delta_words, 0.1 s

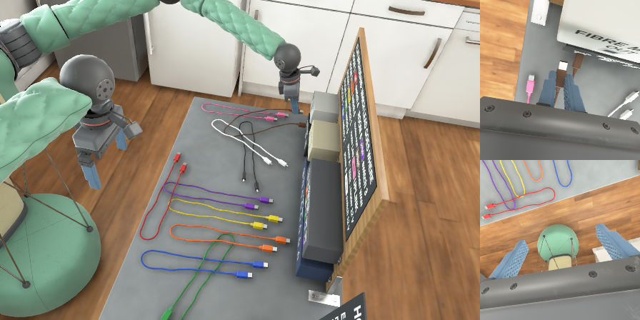R -233 593 535, 0 100 0, -23 0 -97, 110. L 267 814 1047, 31 95 -4, -15 0 -99, 14. Camera 902, 6 72 69, 100 -8 0

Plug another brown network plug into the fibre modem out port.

R right 0 tipaway 0 L left 9 up 40 near 24 cw 1 close 14
